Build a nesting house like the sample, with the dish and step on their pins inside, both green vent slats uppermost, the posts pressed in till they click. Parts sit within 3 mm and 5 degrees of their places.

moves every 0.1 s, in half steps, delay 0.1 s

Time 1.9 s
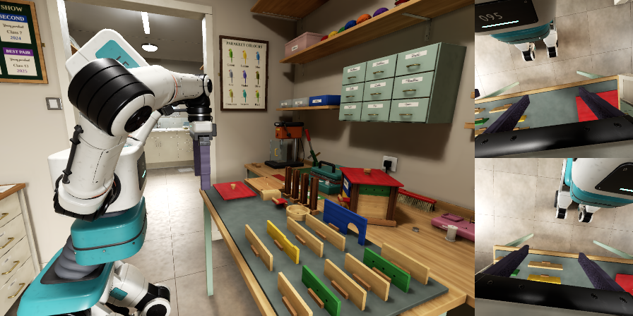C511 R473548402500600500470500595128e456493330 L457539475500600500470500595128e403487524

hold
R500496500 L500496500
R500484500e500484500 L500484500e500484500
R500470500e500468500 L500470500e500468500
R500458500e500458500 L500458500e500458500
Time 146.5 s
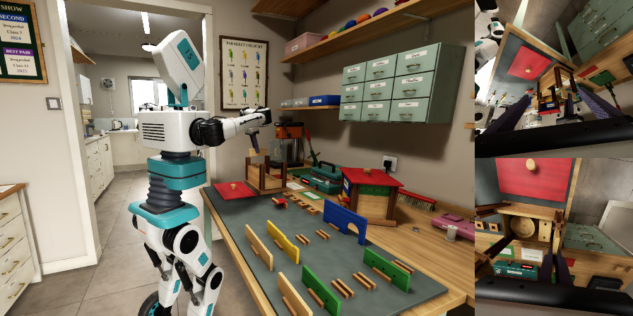C511 R533561595528596509467501594008e531502516 L469537605566568469542500591128e352493606

R500510500
R500510500
R500512500
R500512500
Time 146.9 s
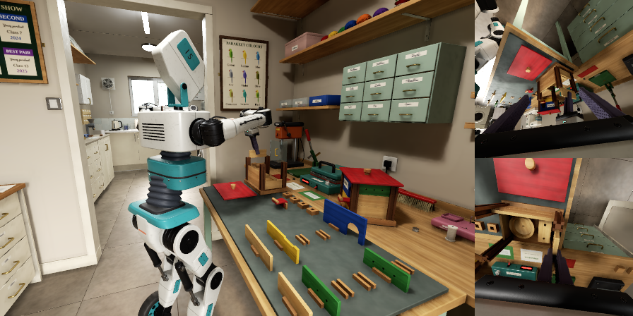C511 R533563595528596509467501594008e531503516 L469537605566568469542500591128e352493606

hold
R500502500
hold
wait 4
R500540500
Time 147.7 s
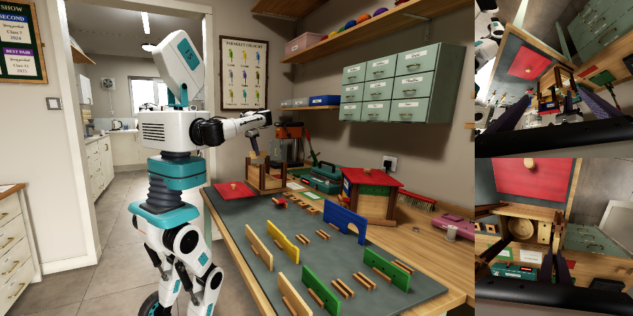C511 R533565595528596509467501594008e531504516 L469537605566568469542500591128e352493606

R500580500
R500598500
R500590500
R500564500
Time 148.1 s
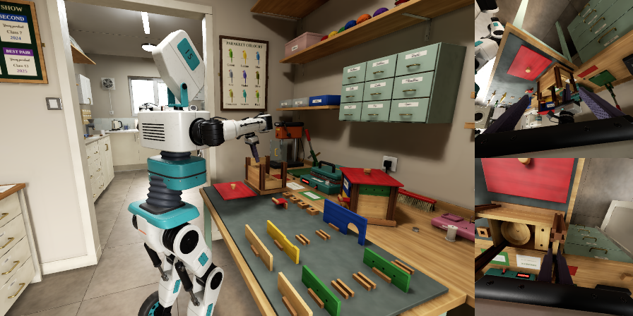C511 R533578595528596509467501594008e532511516 L469537605566568469542500591128e352493606

R500532500
R500512500
hold
hold
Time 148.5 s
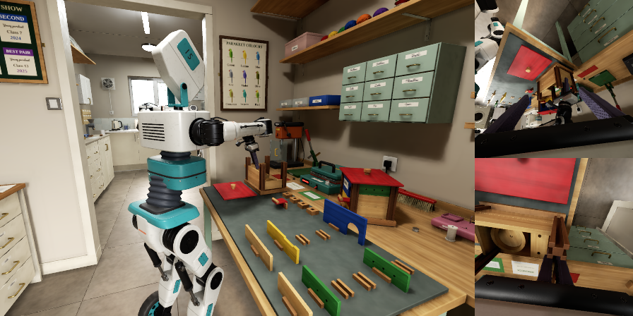C511 R533587595528596509467500594008e532515517 L469537605566568469542500591128e352493606

R500500500500500500500
hold
hold
hold
R500502500500500500514
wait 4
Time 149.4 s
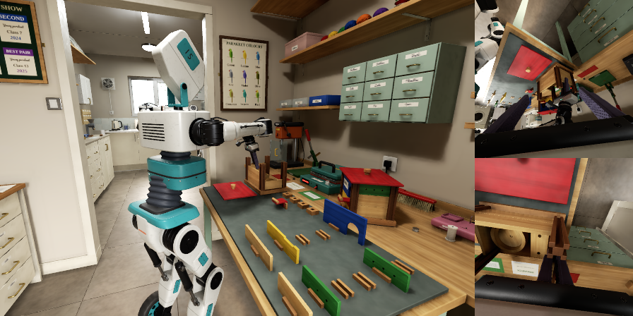C511 R533587595528596509467500594016e532515517 L469537605566568469542500591128e352493606

hold
R501496502
R500482500
R499464498
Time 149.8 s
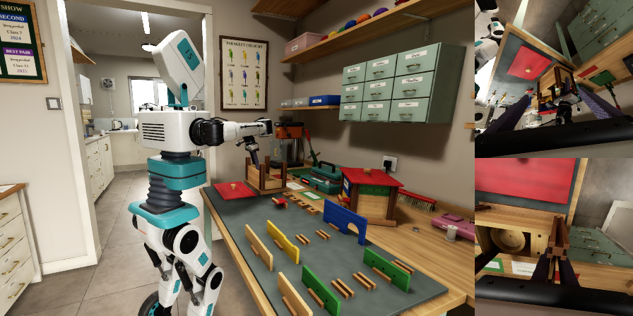C511 R533587595528596509467501594022e532515517 L469537605566568469542500591128e352493606

R500450496
R502444492500502500500
R513460462498508501500
R525484425499516503500
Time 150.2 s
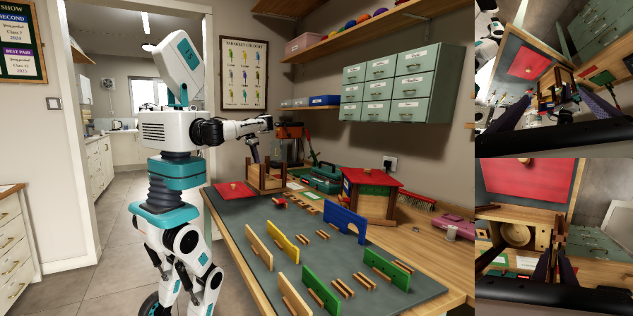C511 R533576594528596509468500595022e533510515 L469537605566568469542500591128e352493606

R535498394499522505500
R540500379499526505500
R540500372499528505500
R539502370499528505500
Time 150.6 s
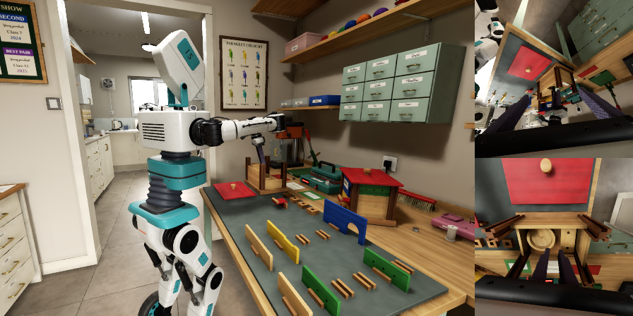C511 R541575570526596504484500599022e544508499 L469537605566568469542500591128e352493606

R541504369497528506500
R542506371497528506500
R540508372499528505500
R539510370499528505500
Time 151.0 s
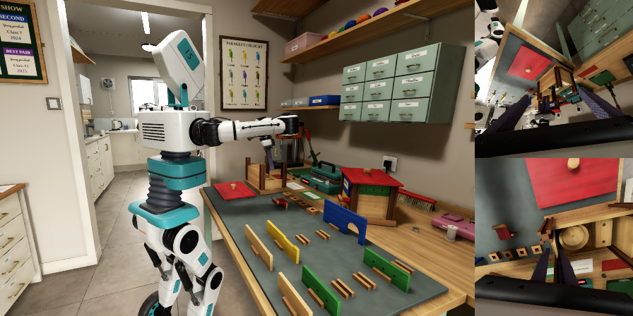C511 R550576542523597499505500600022e552510473 L469537605566568469542500591128e352493606

R539510370499528505500
R540512372500528507500
R540514372500528507500
R540512372499528505500
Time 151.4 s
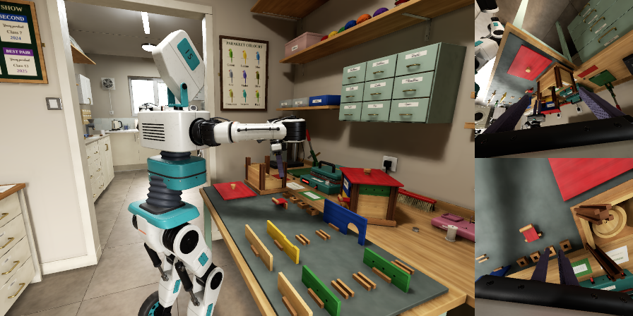C511 R559578514518598496526499597022e551513445 L469537605566568469542500591128e352493606

R540512372500528504500
R540512372500528504500
R539512373500526504500
R540512374500526504500
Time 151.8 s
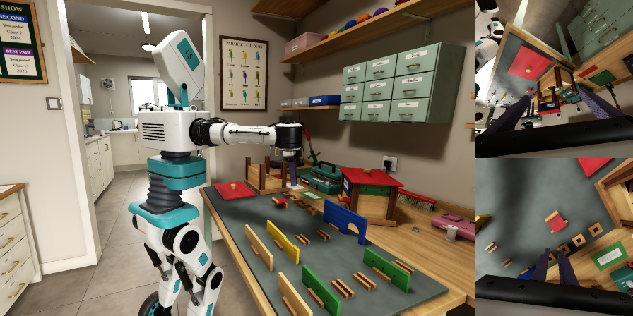C511 R568581486513599494545500589022e540516421 L469537605566568469542500591128e352493606

R540512374500528504500e439516432 Le500500500
R541512373502528503500
R540512374502528503500
R539512373502528503500
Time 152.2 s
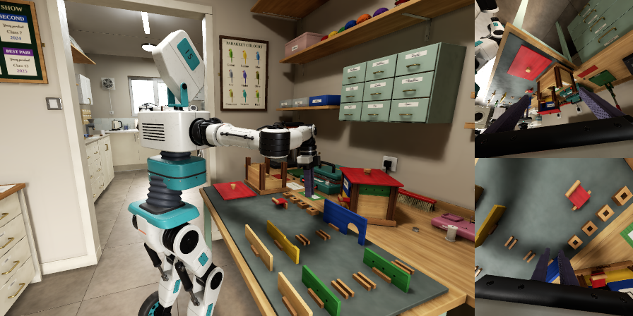C511 R577584459508599494563500578022e527519405 L469537605566568469542500591128e352493606

R540512374502526503500e460510472
R542512375502526503500
R542512375503528501500
R541512373503528501500
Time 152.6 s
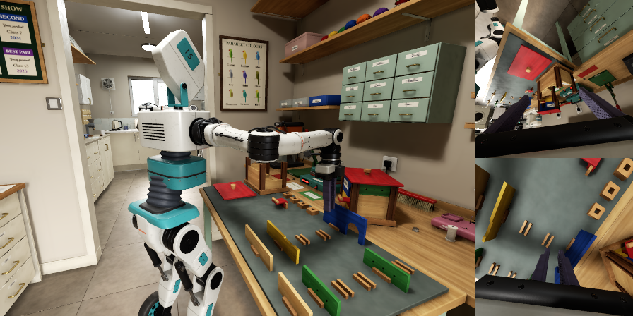C511 R585586431503600496577500564022e518520399 L469537605566568469542500591128e352493606

R542510375503526501500e506504503
R542512378501526502500e516508511
R540512383501526502500
R537512390503524501500
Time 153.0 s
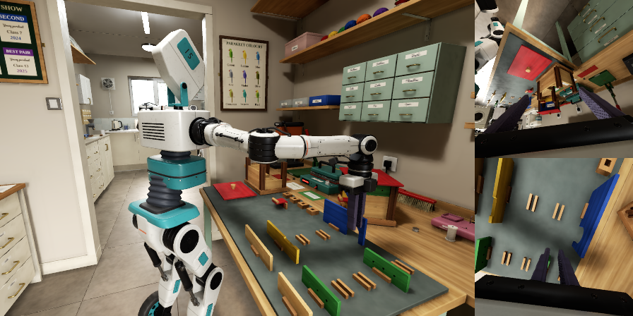C511 R594589404500600498588500547022e518521399 L469537605566568469542500591128e352492606

R534520408502520499500
R528534433500516500500
R520532458497510499500
R512514481
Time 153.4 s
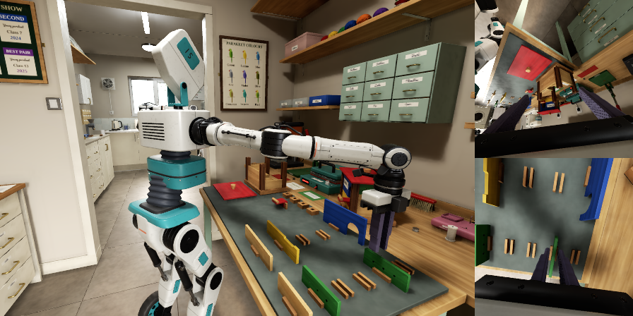C511 R600594386499600501594501534022e528520407 L469537605566568469542500591128e352492606

R504502495499500498500
hold
hold
hold
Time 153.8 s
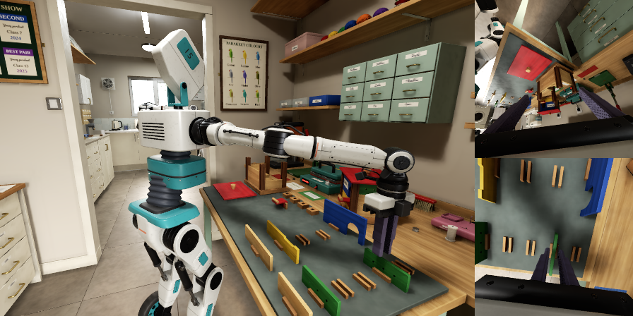C511 R601595385500600501594500533022e530520409 L469537605566568469542500591128e352492606

hold
hold
R501536502
R501568502
R503556501
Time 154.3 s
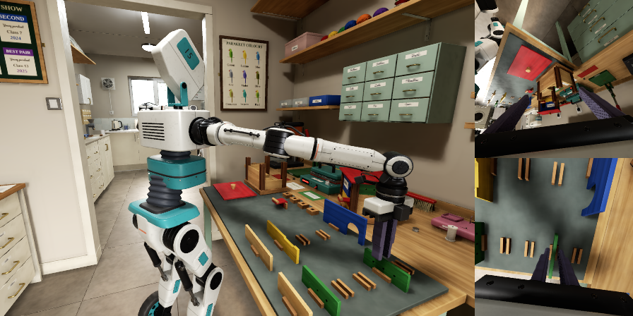C511 R601601385500600500594500533022e531520409 L469537605566568469542500591128e352492606

R502524499
R499506498
R500502500
hold
